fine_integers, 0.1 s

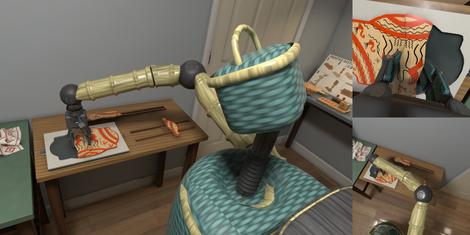R 748 227 815, 1 -6 -100, 20 98 -5, 56. Base. Camera -160 361 1516, 70 -49 -53, -51 -85 12
74840,22658,81487,3066,31129,-876,5576,0,0,0

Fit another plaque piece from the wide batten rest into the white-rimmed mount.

74859,22733,81408,3074,31087,-1646,6591,8,0,-2
